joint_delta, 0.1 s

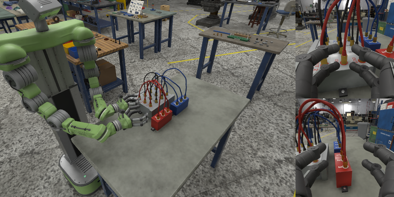R joints -16 3 44 56 105 -72 32, 585 173 193, 23 97 2, 97 -23 3, 65, tips 18 -40 147, 18 41 146, -18 41 146, -18 -40 147. L joints -27 -18 32 92 40 131 -66, 428 292 138, 23 97 -4, 97 -23 -3, 19, tips 19 19 145, 18 -17 144, -18 -17 144, -18 17 144. Torso joints 687. Base. Camera 1091 -363 852, -52 60 -60, 76 65 -1

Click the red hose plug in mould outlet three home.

R500500500500500500500501t500499500i500501500m500500500r500500500 L548526488471526483522481t500484494i500523490m500523490r500477491 B500500500
